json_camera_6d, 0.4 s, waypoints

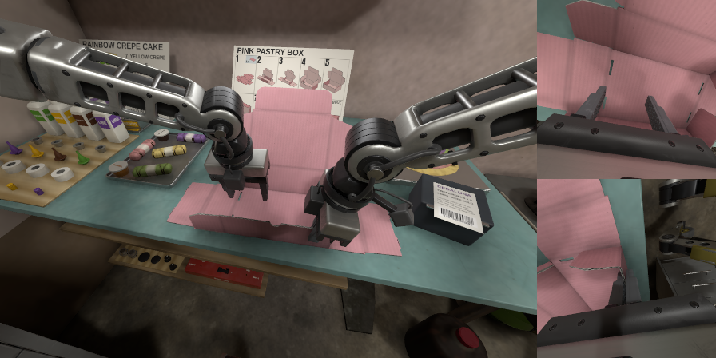R 90 106 393, -16 67 73, -17 71 -69, 2. L -47 32 461, 10 60 80, 98 6 -16, 69. Base. Camera 390, 0 -75 -66
{"right": {"position": [0.090, 0.106, 0.393], "rotation": [0.972, 0.235, 0.001, -0.170, 0.705, -0.688], "gripper": 0.002}, "left": {"position": [-0.047, 0.032, 0.461], "rotation": [0.143, -0.799, 0.584, 0.985, 0.056, -0.164], "gripper": 0.069}, "base": [0.000, 0.000, 0.000]}

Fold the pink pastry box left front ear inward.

{"right": {"position": [0.090, 0.110, 0.397], "rotation": [0.972, 0.237, -0.002, -0.172, 0.700, -0.693], "gripper": 0.000}, "left": {"position": [-0.099, 0.036, 0.407], "rotation": [0.137, -0.760, 0.635, 0.972, -0.021, -0.234], "gripper": 0.029}, "base": [0.000, 0.000, 0.000]}
